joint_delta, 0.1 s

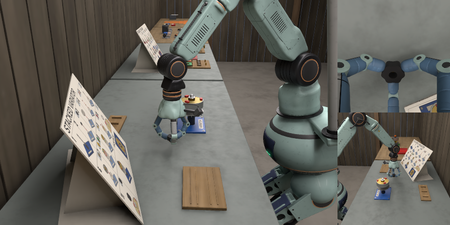R joints -26 25 105 -7 41 -9, 412 207 35, 0 0 -100, 78 63 0, 28, tips 0 -23 131, 19 10 132, -19 10 132. Torso joints 192. Base. Camera 372 1157 512, 5 -93 -37, -100 -5 0

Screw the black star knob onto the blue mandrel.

R519447516508536378485t500506497i490495494m510495494 B500500500
